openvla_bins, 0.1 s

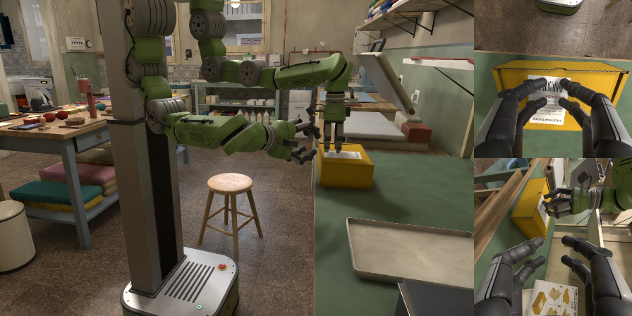R 192 -42 799, 78 3 62, 19 -96 -18, 27, tips 18 -22 146, 18 22 146, -18 21 147, -18 -21 147. L 319 -37 1004, 3 95 30, 21 -30 93, 19, tips 18 18 147, 18 -17 146, -18 -17 147, -18 17 147. Base. Camera 1218, 0 -94 -33

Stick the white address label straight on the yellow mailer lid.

128 128 128 128 128 128 56 128 128 128 128 128 128 128 128 128 128 128 128 128 131 129 128 128 128 38 128 128 128 128 128 128 128 128 128 128 128 128 128 128 128
